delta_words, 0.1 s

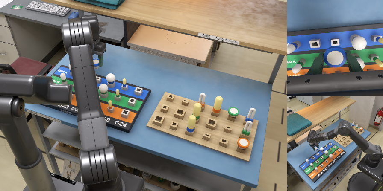R -232 986 1211, 0 100 0, 93 0 -37, 49. Base. Camera 1997, 1 71 70, 100 -1 0

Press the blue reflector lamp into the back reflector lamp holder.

R down 25 near 1 tipaway 0 close 10 B500500500
